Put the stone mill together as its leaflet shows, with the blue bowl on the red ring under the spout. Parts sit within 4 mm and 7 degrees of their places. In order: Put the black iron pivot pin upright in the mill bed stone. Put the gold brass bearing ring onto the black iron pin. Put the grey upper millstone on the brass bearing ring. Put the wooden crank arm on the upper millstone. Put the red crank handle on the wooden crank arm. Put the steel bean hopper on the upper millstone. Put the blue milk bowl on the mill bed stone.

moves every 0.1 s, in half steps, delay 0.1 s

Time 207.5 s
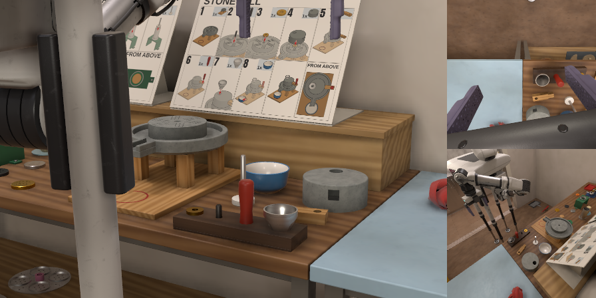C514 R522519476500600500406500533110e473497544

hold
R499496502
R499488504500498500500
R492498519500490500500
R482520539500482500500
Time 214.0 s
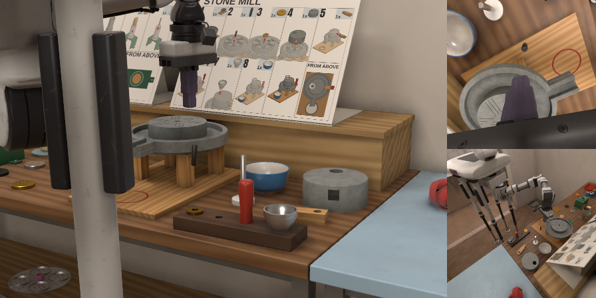C514 R483560589500600499426500432000e401520554

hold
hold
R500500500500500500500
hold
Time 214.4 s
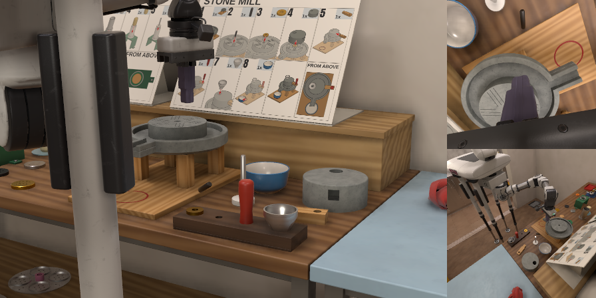C514 R483560590500600500426500432000e401519554

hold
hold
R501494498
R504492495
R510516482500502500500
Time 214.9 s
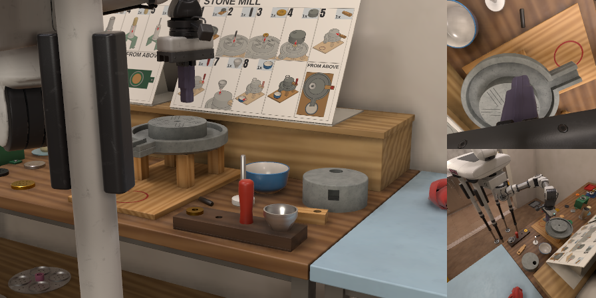C514 R483559590500600500426500432000e401519554

R517548470500506500500
R523572459500508500500
R527584452500508500528
R527588450500508500500
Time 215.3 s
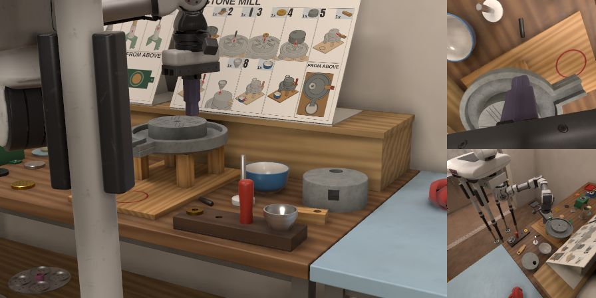C514 R487570582500600500423500436000e401525555

R527588452500508500500
R522584463500506500500
R514576475
R506556487500502500500
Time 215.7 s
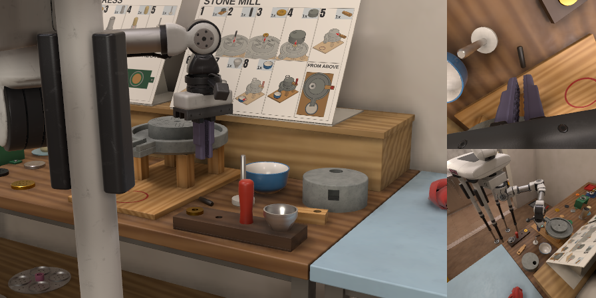C514 R492589573500600500420500440022e403533557

R502534494
R501516498
hold
hold
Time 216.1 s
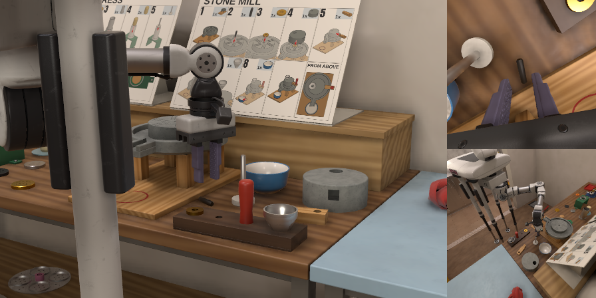C514 R492596572500600500420500440028e403536557

hold
R498510501498502499496
R498520501
R498528501500502500500
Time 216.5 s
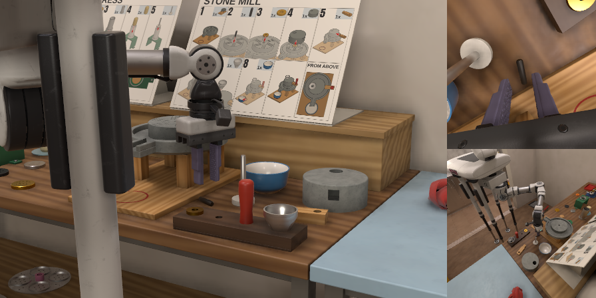C514 R492597572500600499419499441028e403536557

R499532502
R499532502501502498500
R500530500
R500526500
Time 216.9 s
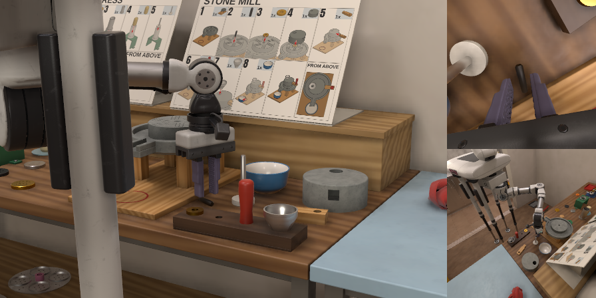C514 R492604573500600499419500442024e403539557

R500520500
R500512500
hold
hold
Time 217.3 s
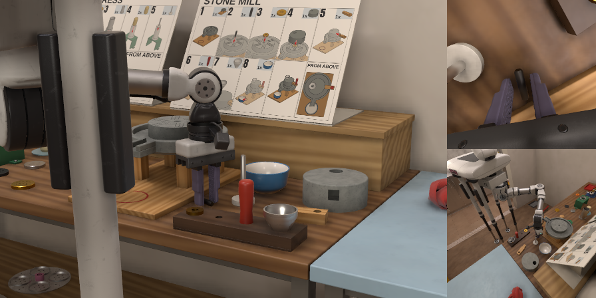C514 R492608573500600500419500442024e402542557

R500500500500500500476
hold
hold
hold
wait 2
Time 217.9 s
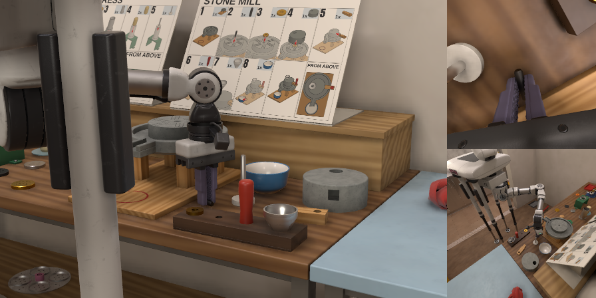C514 R492608573500600500419500442010e402542557

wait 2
R500488500
R500472500
R500446500
R498424499
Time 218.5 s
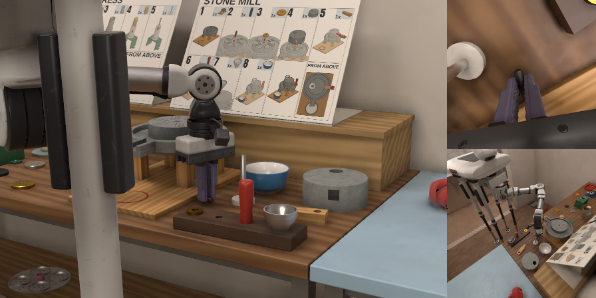C514 R492605573501600500419500442010e402540557

R499406502e501460498
R499398502
R499396504499498502500
R492400512499492502500
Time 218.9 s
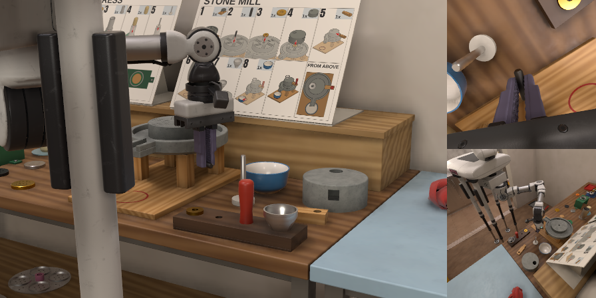C514 R492583573501600500419500442010e402528556

R481416536500478500500
R469436564500462500500
R459464582500452500500
R454488591499446502500
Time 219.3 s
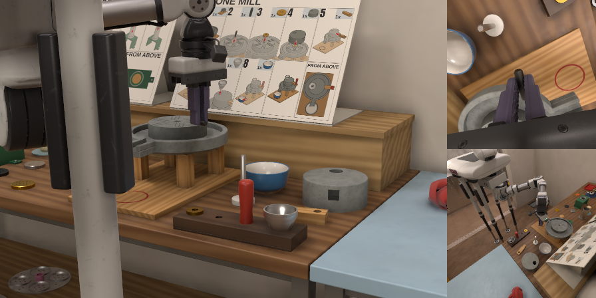C514 R488567581500600500429500429010e402522554

R451500596501442502500
R452502592502444501500
R460512578502452501500
R469524562502464501500
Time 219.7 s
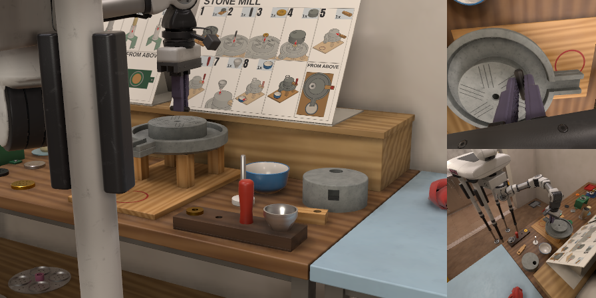C514 R478565600500600499464499407010e401520554

R483532535502480501500
R495534511
R500528500
R500520500
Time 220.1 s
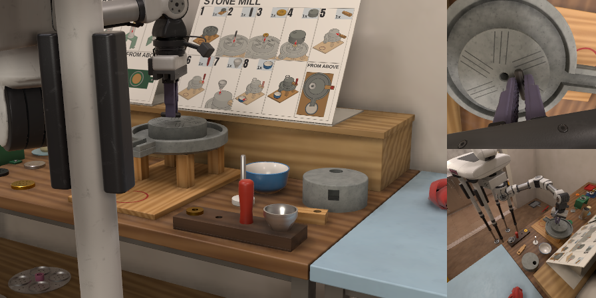C514 R473572609500600500481500402010e401523555

R500510500
hold
hold
R501502498500500500512
hold
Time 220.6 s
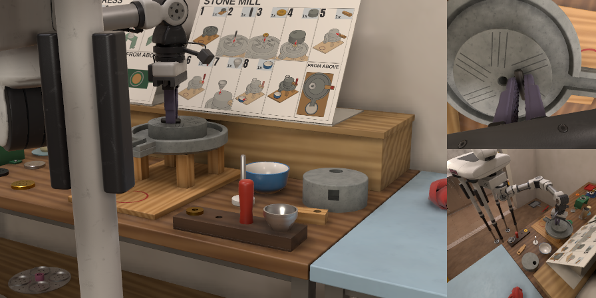C514 R473574609500600500480500402010e401524555

hold
hold
hold
hold
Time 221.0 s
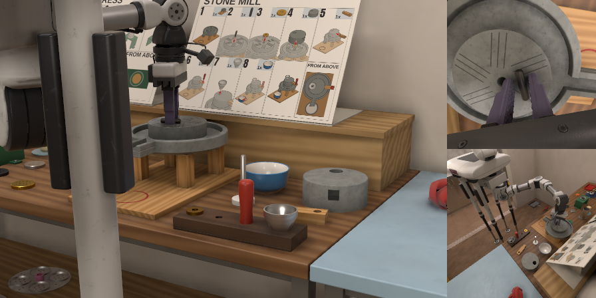C514 R473574609500600500481500402022e401524555

R502498501500500506500
R502496501502500515500
R504496499505500525500
R504498499505500531500
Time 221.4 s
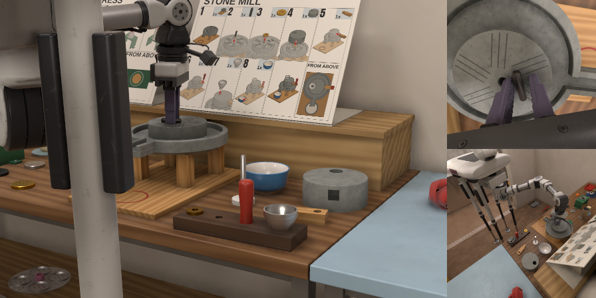C514 R474574609495600500480499402022e403522555

R506496500507500533500
R506498500507500533500
R506498500507500531500
R504498499506500529500
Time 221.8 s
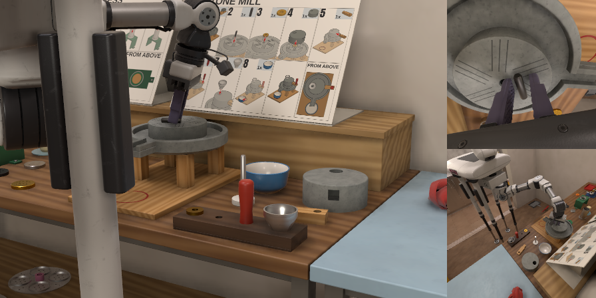C514 R475573609472596505481500402022e414517558

R502500499504500520500
R502500501
hold
hold
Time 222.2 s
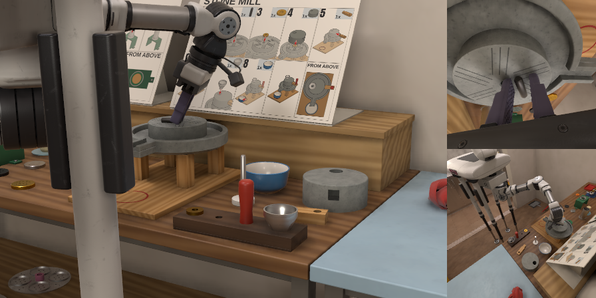C514 R476573609458590508481500402022e422515559

R500500500499500502478
hold
hold
hold
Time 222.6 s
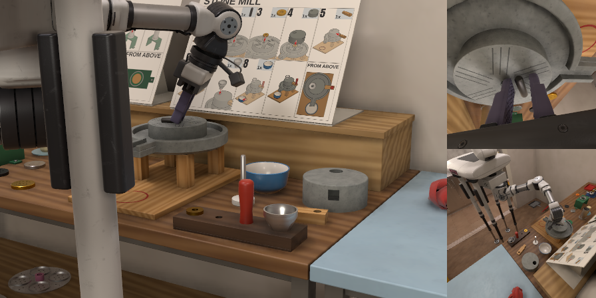C514 R476573609457590508481500402022e422515559

hold
hold
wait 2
R500492500499500496500
R500484500498500491500
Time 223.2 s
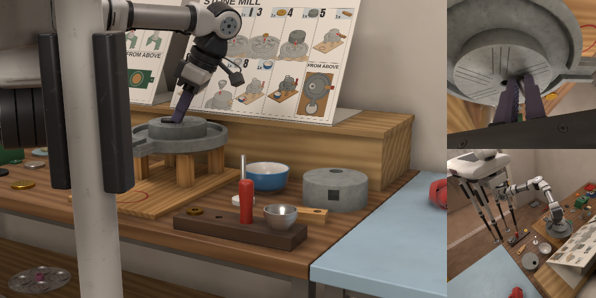C514 R476573609457590508481500402010e422515559

R499480502497500476500
R503484505492500462500
R502486507490500455500
R502488507491500453500
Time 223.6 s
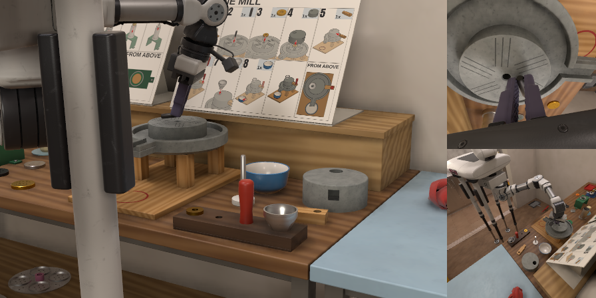C514 R476569609477597504481500402010e412517557

R501488504491500452500
R501488504491500452500
R500490506491500453500
R502492507491500453500
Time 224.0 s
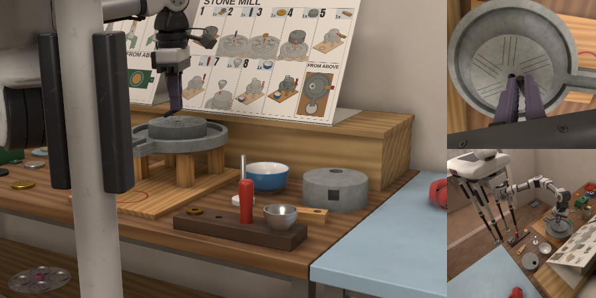C514 R476566610512599498481500402010e399525554

R500492506491500453500
R500490506491500453500
R500492506489500453500
R500494506489500453500
